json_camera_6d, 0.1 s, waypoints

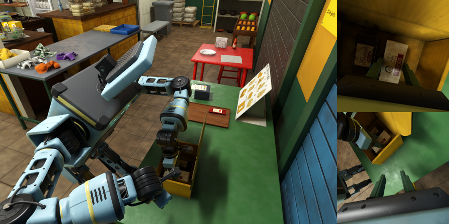R -33 289 722, 12 48 87, 70 58 -42, 40. L 36 284 950, 20 84 51, -27 54 -79, 55. Base. Camera 810, 1 -82 -57
{"right": {"position": [-0.033, 0.289, 0.722], "rotation": [0.706, -0.657, 0.264, 0.698, 0.582, -0.418], "gripper": 0.040}, "left": {"position": [0.036, 0.284, 0.950], "rotation": [0.941, -0.023, -0.339, -0.272, 0.544, -0.794], "gripper": 0.055}, "base": [0.000, 0.000, 0.000]}

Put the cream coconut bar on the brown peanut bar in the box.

{"right": {"position": [-0.033, 0.289, 0.722], "rotation": [0.715, -0.650, 0.259, 0.688, 0.586, -0.429], "gripper": 0.040}, "left": {"position": [0.036, 0.284, 0.950], "rotation": [0.942, -0.031, -0.335, -0.265, 0.545, -0.795], "gripper": 0.065}, "base": [0.000, 0.000, 0.001]}
